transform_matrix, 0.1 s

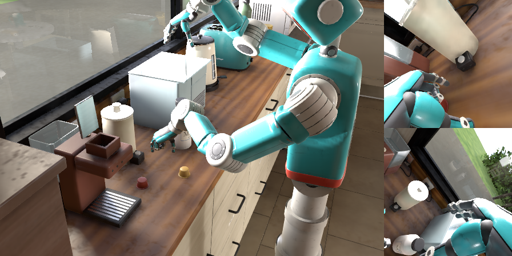R 415 -26 1248, 0 0 -100, 100 0 0, 63, tips 10 -8 81, 14 69 82, 3 70 83, -8 70 80, -19 69 68. L 437 38 935, 4 -8 -100, -92 -40 0, 35, tips 10 0 82, 10 -61 83, 4 -29 49, -7 -26 44, -14 -26 40. Camera -13 873 1545, 34 -80 -49, -92 -40 2
right matrix: -0.002 1.000 -0.002 0.415 1.000 0.002 -0.001 -0.026 -0.001 -0.002 -1.000 1.248; gripper: 0.063; thumb: 0.010 -0.008 0.081; index: 0.014 0.069 0.082; middle: 0.003 0.070 0.083; ring: -0.008 0.070 0.080; little: -0.019 0.069 0.068
left matrix: 0.396 -0.917 0.035 0.437 -0.914 -0.398 -0.076 0.038 0.084 -0.002 -0.996 0.935; gripper: 0.035; thumb: 0.010 0.000 0.082; index: 0.010 -0.061 0.083; middle: 0.004 -0.029 0.049; ring: -0.007 -0.026 0.044; little: -0.014 -0.026 0.040

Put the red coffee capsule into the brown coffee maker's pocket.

right matrix: -0.002 1.000 -0.001 0.415 1.000 0.002 -0.001 -0.026 -0.001 -0.001 -1.000 1.248
left matrix: 0.420 -0.907 0.036 0.440 -0.904 -0.422 -0.075 0.047 0.083 -0.001 -0.997 0.933
